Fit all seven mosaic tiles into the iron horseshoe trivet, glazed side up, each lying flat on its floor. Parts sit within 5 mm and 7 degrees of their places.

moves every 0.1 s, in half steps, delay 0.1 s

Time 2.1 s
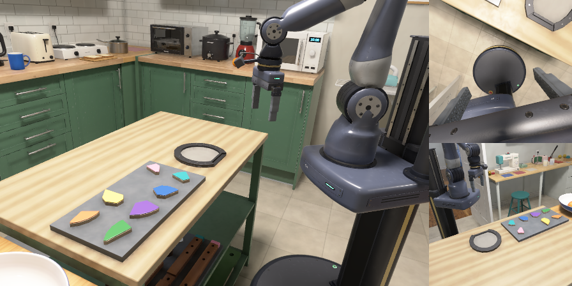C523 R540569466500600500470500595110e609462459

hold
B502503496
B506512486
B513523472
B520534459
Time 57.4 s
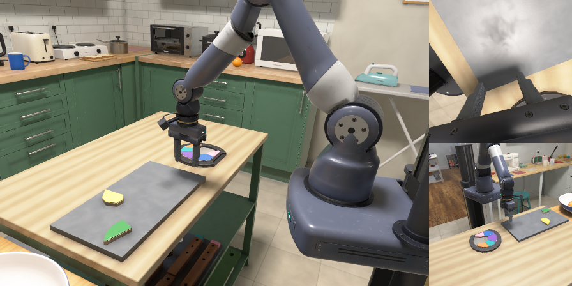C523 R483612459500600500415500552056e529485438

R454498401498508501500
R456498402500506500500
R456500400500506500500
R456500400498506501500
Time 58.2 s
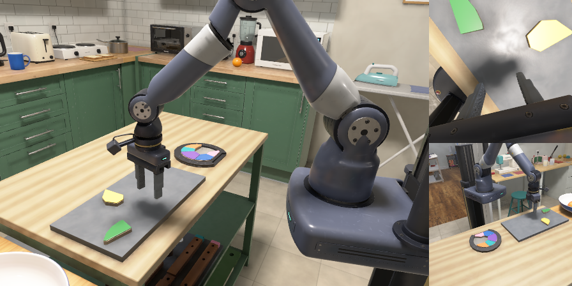C523 R463612415500600500421500561056e519488414

R459506410498506501500
R463508422499506498500
R474510442499506498500
R483510460498504501500
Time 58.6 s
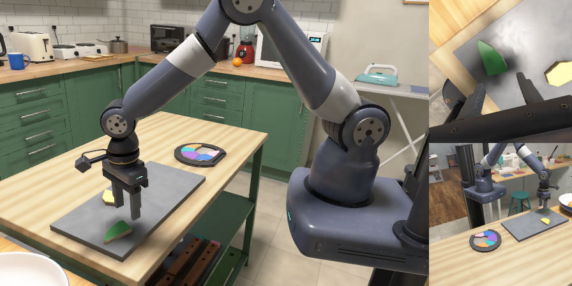C523 R455614396501600500424500565056e514494403

R493504482
hold
R503498500
hold
hold
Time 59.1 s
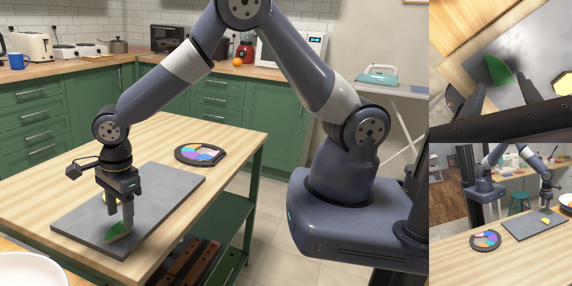C523 R453615392500600500425500566056e513496400

hold
R502498503
hold
R502498503
hold
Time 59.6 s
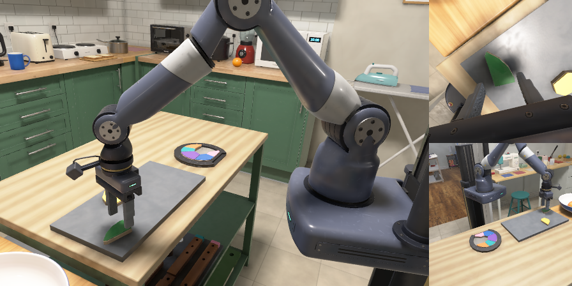C523 R453615392500600500425500566056e513496400

hold
R501498502
R501504504500502500500
R499516508
R499522508500502500500
R499520506
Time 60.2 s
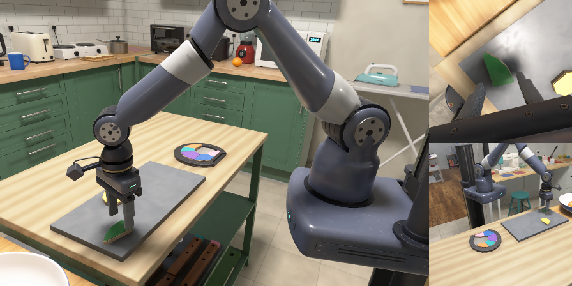C523 R453616393500600500425500567056e512497400

R502516503
R503512500
R503508500500500500460
R501504502500500500460
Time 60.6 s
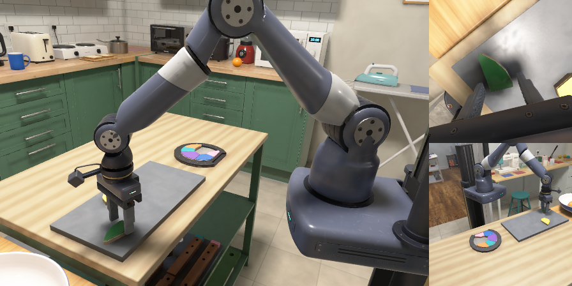C523 R453620393500600500426500567056e510499400

R501502502500500500460
R503500500500500500460
R503500500500500500490
R503500500500500500490
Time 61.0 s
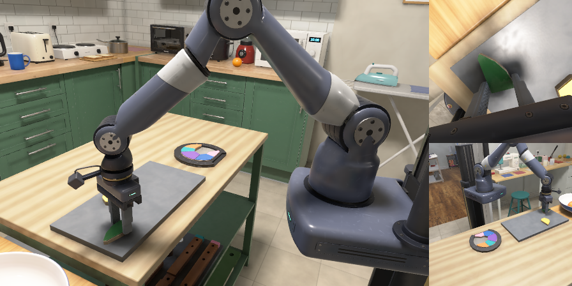C523 R453621393500600500426500567040e509500400

R503500500500500500490
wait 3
R501486502
R504472505500502500500
R509466518498514501500
R516470536498526501500
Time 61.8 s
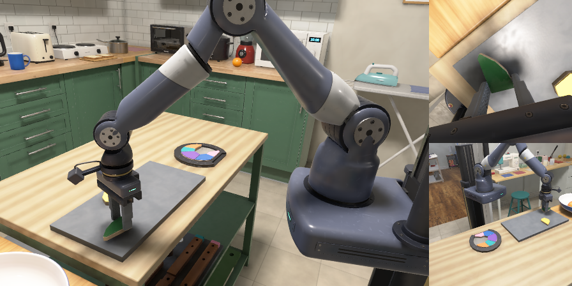C523 R453618394500600500427500568040e511498401

R526476558500532500500
R534484575502536499500
R537490585500538500500
R538496590500538500500
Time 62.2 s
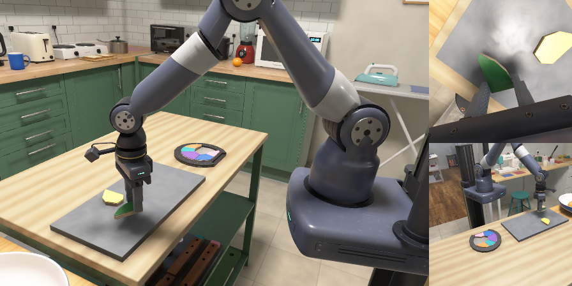C523 R459614407500600500446500584040e515493407

R538496590500538500500
R540498589502538499500
R541498590502538499500
R539500591500538500500
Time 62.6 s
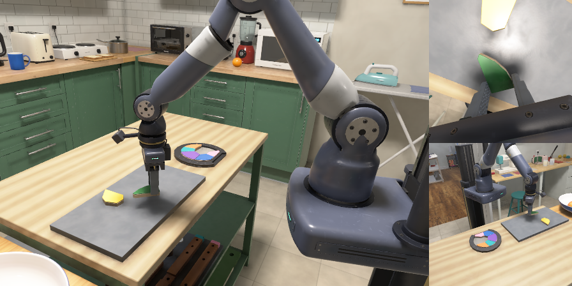C523 R467613427500600500473500596040e519489418

R538498590501538502500
R540498589500538500500
R538498587500536500500
R537498588502536499500
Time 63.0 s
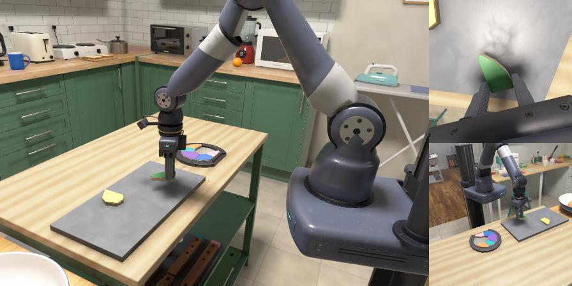C523 R475613447500600499502501600040e523487429

R540498589502538499500
R540500589502538499500
R540500589500538500500
R537498588500538500500
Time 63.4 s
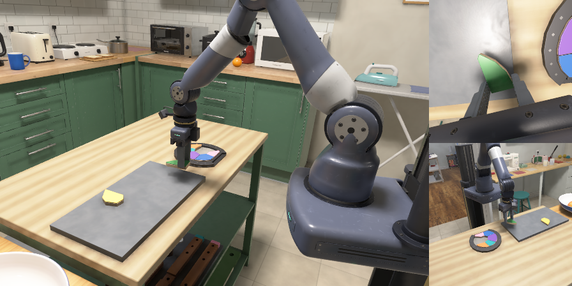C523 R483613466500600500530500595040e527487439

R538498590501538502500
R540498589503538500500
R538498587502538499500
R538500587500538500500
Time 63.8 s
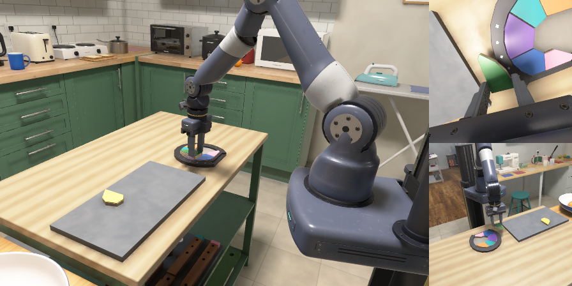C523 R491613486500600500556500583040e532489450

R538504590500538500500
R537506588502536499500
R536512581502536499500
R532516572500536500500
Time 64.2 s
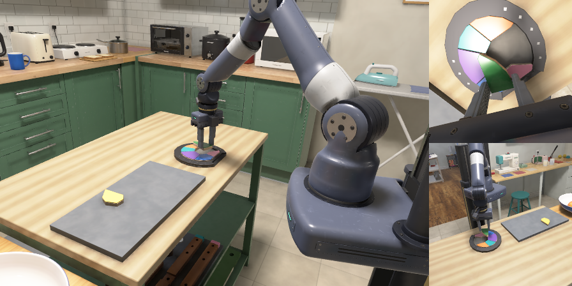C523 R499615505500600500577500564040e537493460

R524518553500532500500
R517516535501524502500
R508508517503512500500
hold
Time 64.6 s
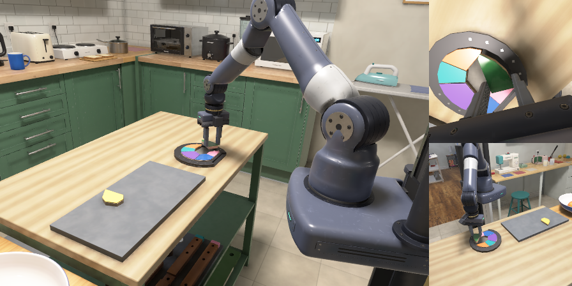C523 R504619516500600499589500546040e539499468

hold
hold
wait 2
R500498497
R499500496
